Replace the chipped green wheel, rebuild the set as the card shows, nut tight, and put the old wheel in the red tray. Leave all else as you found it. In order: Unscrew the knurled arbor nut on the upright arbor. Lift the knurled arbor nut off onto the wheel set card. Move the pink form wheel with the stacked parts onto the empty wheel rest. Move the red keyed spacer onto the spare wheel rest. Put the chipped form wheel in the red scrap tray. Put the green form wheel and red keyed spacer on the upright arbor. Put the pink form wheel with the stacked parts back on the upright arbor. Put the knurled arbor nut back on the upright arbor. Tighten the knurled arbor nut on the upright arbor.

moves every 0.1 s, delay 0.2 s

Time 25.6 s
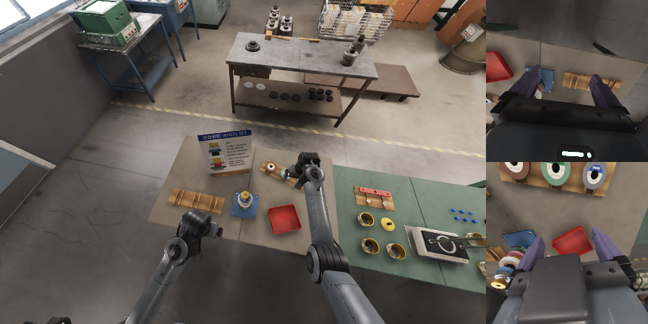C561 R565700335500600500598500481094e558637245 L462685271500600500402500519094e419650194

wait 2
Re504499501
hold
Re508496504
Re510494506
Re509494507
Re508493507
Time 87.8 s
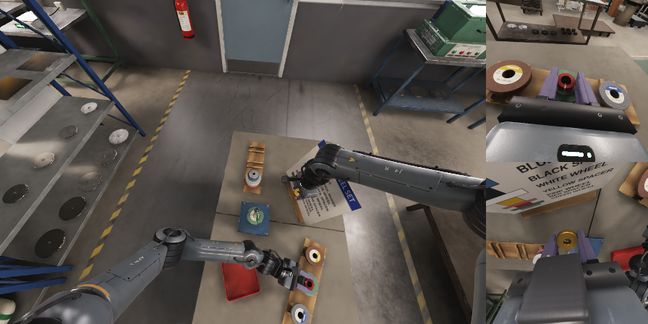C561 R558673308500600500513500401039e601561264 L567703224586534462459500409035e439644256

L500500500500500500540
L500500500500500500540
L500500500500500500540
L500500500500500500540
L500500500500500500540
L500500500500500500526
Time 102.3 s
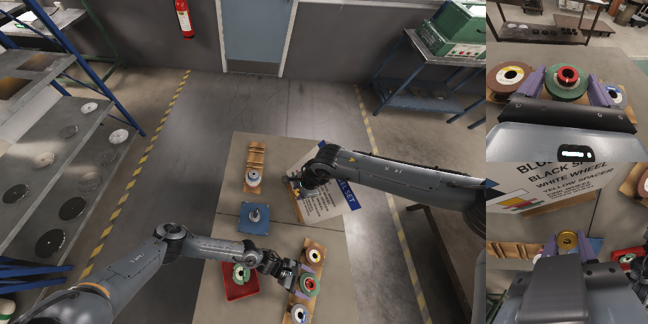C561 R558673308500600500513500401039e601561264 L565697225586535463460500408079e436642261

L475469521500497499500
L474471524499497499500
L474472526499497499500
L474474527500496500500
L474476528500496500500
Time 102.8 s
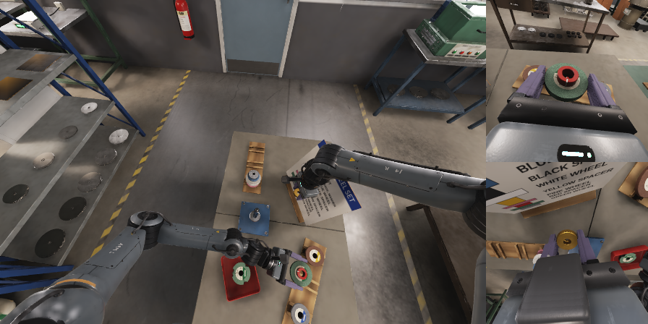C561 R558673308500600500513500401039e601561264 L551681237588534468466500406079e418635269

L474478530500496499500
L475479532500495499500
L475480532500495500500
L475480533500495500500
L474481533500495500500
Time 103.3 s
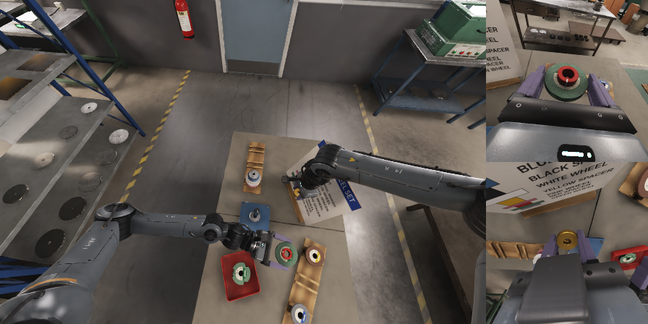C561 R558673308500600500513500401039e601561264 L537668254591535476474500403079e400626272

L474481533500495500500
L475481533500495499500
L475483534500495499500
L477489536500494500500
L480496537500494500500
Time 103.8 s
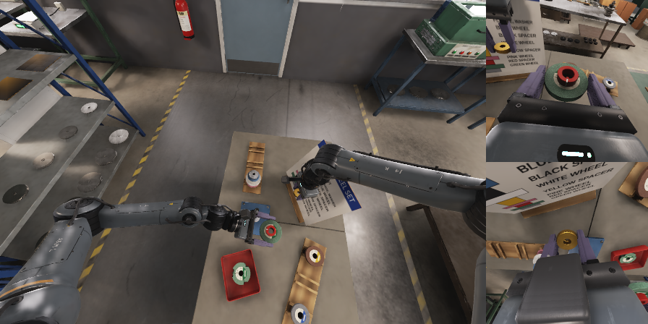C561 R558673308500600500513500401039e601561264 L522658272593534485484500401079e385614272

L485501534500494500500
L489504527500495500500
L494504518
L497504510500498499500
L499502505
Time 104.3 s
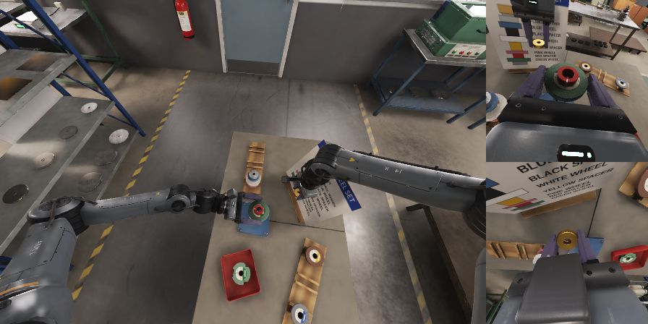C561 R558673308500600500513500401039e601561264 L514659288594535493492500400079e381610271

hold
hold
hold
L500504500
L500509500
L501513500
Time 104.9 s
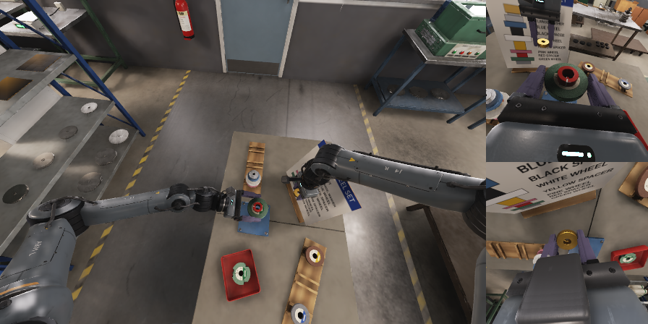C561 R558673308500600500513500401039e601561264 L514659290594534494494500400079e381611271

L501515501
L500516500
L499516500
L500516500
L500519499
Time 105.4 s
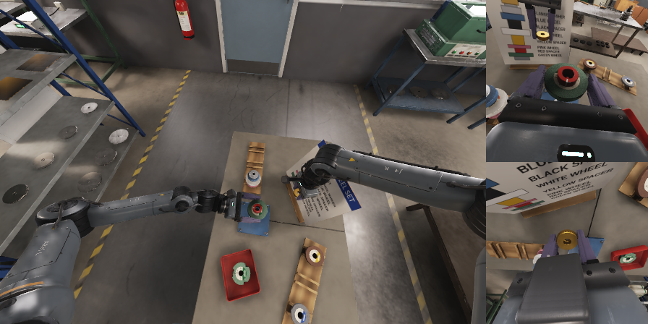C561 R558673308500600500513500401039e601561264 L514667290594534494494500400079e383614270

L500519500
L500521500
L500526500
L500532500
L500533500
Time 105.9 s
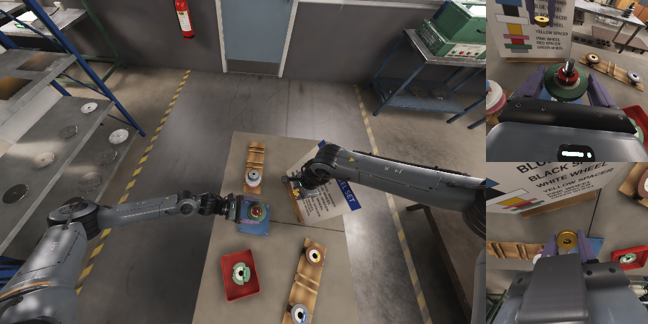C561 R558673308500600500513500401039e601561264 L514678290594534494494500400079e386619269

L500532500
L500525500
L500518500
L500513500
L500509500
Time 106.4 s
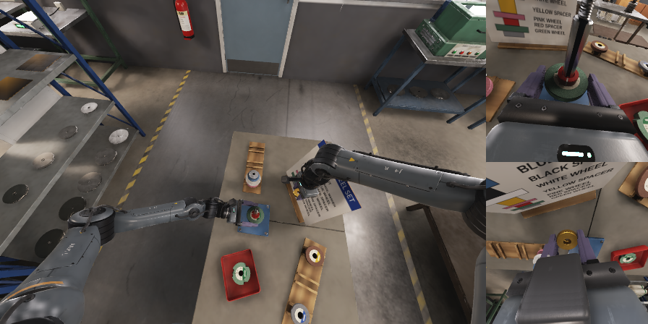C561 R558673308500600500513500401039e601561264 L514694290594534494494500400079e392625267

L500504500
hold
hold
L500500500500500501515
hold
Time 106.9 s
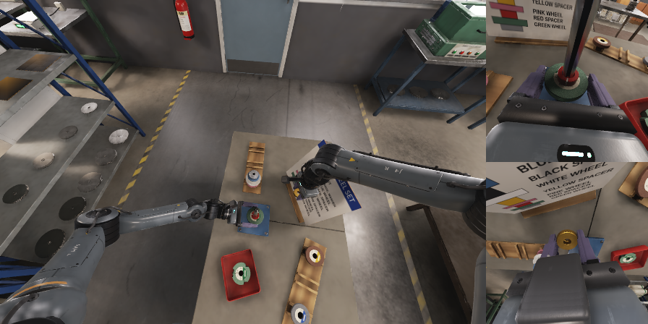C561 R558673308500600500513500401039e601561264 L514698290594534494494500400079e394626267

L500500500500500500500
hold
hold
hold
L497498501
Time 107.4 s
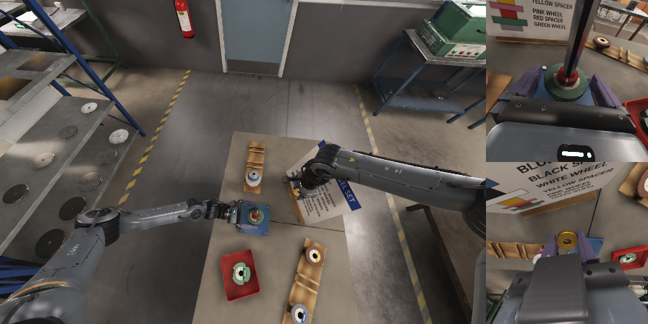C561 R558673308500600500513500401039e601561264 L514698290594534494494500400094e394626267

L491495501
L480491502
L468485502
L463483508
L467487517500499500500
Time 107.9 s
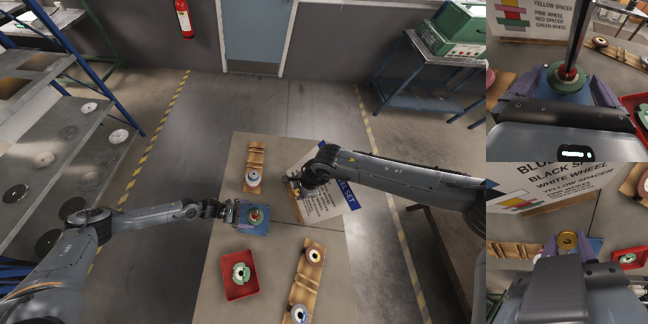C561 R558673308500600500513500401039e601561264 L506694290594535494494500400094e386622266

L479496530500497499500
L491505544500495499500
L499512555500494500500
L501515561500494500500
L501515560500493500500
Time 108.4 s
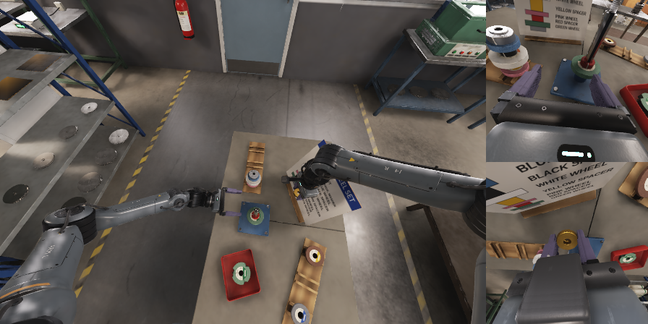C561 R558673308500600500513500401039e601561265 L496693309594534501501500400094e386619268

L501513553500494500500
L500510541500495501500
L500507528500496501500
L500504515
hold
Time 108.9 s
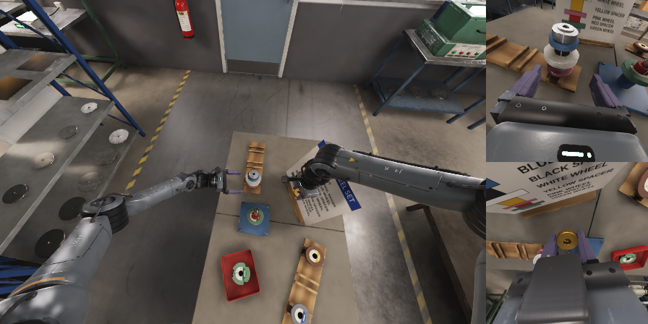C561 R558673309500600500513500401039e601561264 L496700335593534509510500401094e401623276

hold
hold
hold
L505503501
L511506501
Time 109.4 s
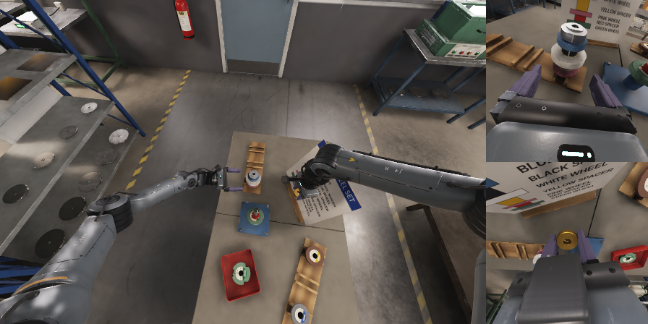C561 R558673308500600500513500401039e601561264 L496700336593535510511500401094e402623276

L520510502
L526513503
L529513503
L527513503
L520510502
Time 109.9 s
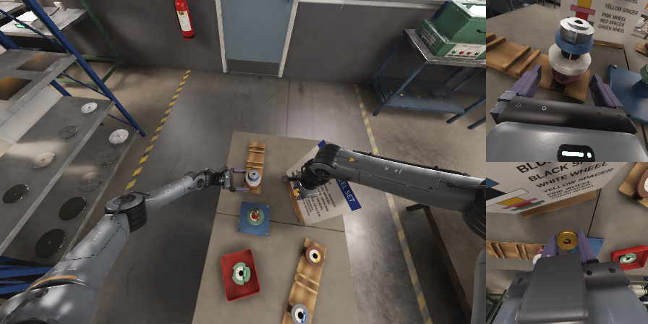C561 R558673308500600500513500401039e601561264 L507705337593534510511500401094e415626278

L513507501
L506503501
hold
L500500500
hold
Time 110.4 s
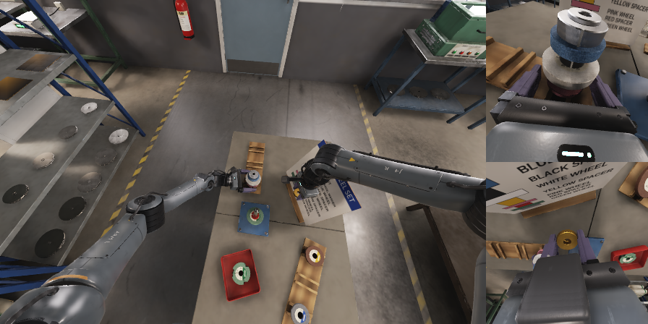C561 R558673308500600500513500401039e601561264 L513709338593535510511500401094e424628278

L500500500500500500460
L500500500500500500460
L500500500500500500460
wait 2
L500500500500500500460
L500500500500500500460
L500500500500500500490
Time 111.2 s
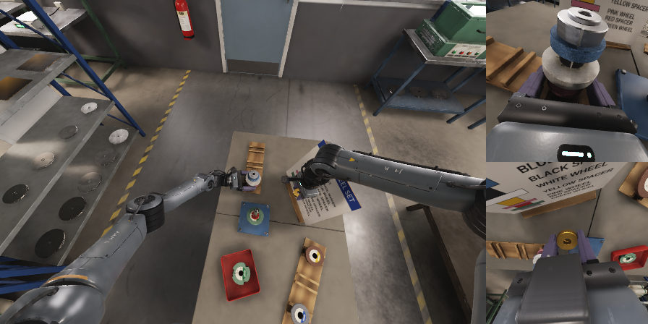C561 R558673308500600500513500401039e601561264 L513709338593535510511500401069e424628278

L500500500500500500490
L500500500500500500490
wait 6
L500495500
L500490500
L499479501
L498469500
L494460494
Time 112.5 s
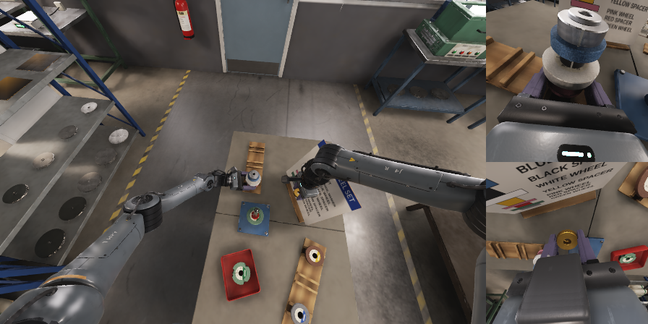C561 R558673308500600500513500401039e601561265 L513707337593535510511500401069e419627279

L490457487500502498500
L487457482
L488458479500503499500
L491460474500503499500
L495462471500503499500
